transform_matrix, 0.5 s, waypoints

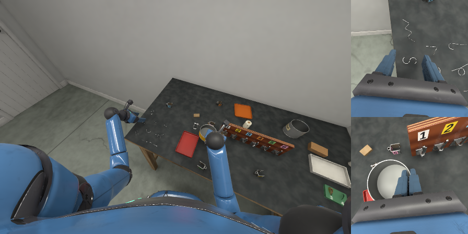R 480 -184 108, 58 -26 -77, -39 -92 1, 7. L 590 316 58, 53 -37 -77, -57 -82 0, 64. Base. Camera 104 9 745, 60 7 -80, 12 -99 0
right matrix: 0.712 -0.393 0.582 0.480 -0.298 -0.920 -0.256 -0.184 0.635 0.009 -0.772 0.108; gripper: 0.007
left matrix: 0.629 -0.572 0.526 0.590 -0.440 -0.820 -0.366 0.316 0.641 -0.001 -0.767 0.058; gripper: 0.064
base: 0.000 0.000 0.000

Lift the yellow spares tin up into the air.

right matrix: 0.772 -0.033 0.635 0.621 -0.022 -0.999 -0.026 -0.105 0.635 0.006 -0.772 0.117; gripper: 0.000
left matrix: 0.629 -0.573 0.526 0.590 -0.440 -0.820 -0.367 0.316 0.641 -0.001 -0.767 0.058
